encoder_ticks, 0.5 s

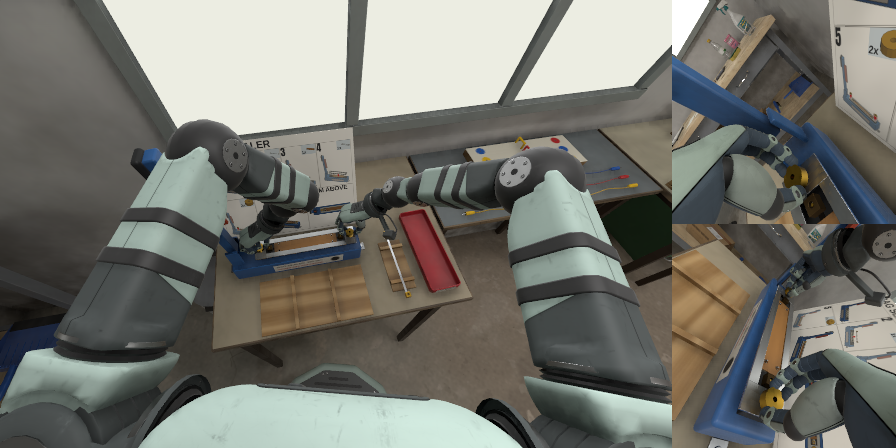R joints 101 6 26 75 -11 -23 -80, 523 -8 106, -1 1 -100, 12 99 1, 17, tips 13 25 104, 21 55 105, 5 54 105, -8 34 49. L joints 105 -5 21 84 61 -30 96, 457 237 105, -1 1 -100, 36 -93 -1, 17, tips 10 -24 104, 20 -54 105, 5 -53 104, -8 -34 49. Torso joints 836. Base. Head 4 57. Camera 124 3 756, 54 4 -84, 7 -100 0
3194,2116,2349,2906,1922,1789,1138,17,13,25,104,21,55,105,5,54,105,-8,34,49,3241,1996,2292,3004,2742,1704,3135,17,10,-24,104,20,-54,105,5,-53,104,-8,-34,49,836,0,0,2048,2093,2696

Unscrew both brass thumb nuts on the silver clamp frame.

3057,2009,2322,2519,1835,1289,859,3,13,27,104,20,53,105,5,53,105,-8,34,48,3143,2038,2303,2719,2855,1393,3300,3,12,-27,103,20,-53,104,5,-53,104,-9,-34,48,836,0,0,2048,2093,2696
